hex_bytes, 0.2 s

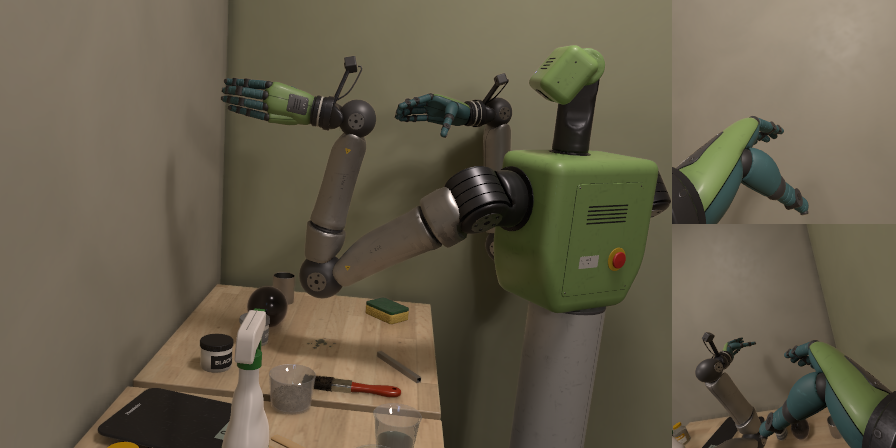R 207 115 1601, -56 40 -73, -82 -42 40, 96, tips 15 -12 123, 21 106 124, 4 106 125, -13 107 122, -28 104 102. L -165 69 1406, -76 3 65, 63 23 74, 96, tips 15 12 123, 21 -106 124, 4 -106 125, -13 -107 122, -28 -104 102. Camera 607, 1 23 97, 100 -6 0

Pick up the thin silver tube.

8008008008008008000008008008008008008008008008008008008008008008008FF9A590166E693B8B000800800800800800800800800800800800800800800800
